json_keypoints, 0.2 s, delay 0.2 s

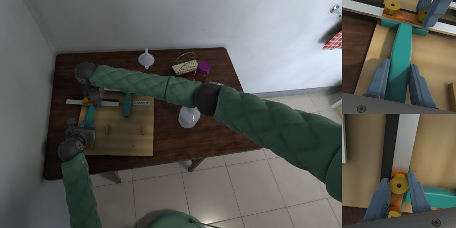R 872 6 50, 0 0 -100, -99 17 0, 26. L 794 92 29, 69 -44 -58, -53 -85 0, 28. Base. Camera 307 61 906, 34 -34 -88, -53 -84 12
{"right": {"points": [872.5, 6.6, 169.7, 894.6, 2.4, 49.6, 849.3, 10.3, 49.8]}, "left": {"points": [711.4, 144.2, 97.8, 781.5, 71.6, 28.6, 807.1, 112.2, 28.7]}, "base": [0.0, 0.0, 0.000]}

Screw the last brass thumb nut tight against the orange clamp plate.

{"right": {"points": [873.0, 7.2, 169.9, 902.5, 2.1, 49.8, 842.5, 12.5, 50.1]}, "left": {"points": [711.7, 143.8, 97.8, 789.6, 83.0, 29.0, 800.3, 100.1, 29.0]}}
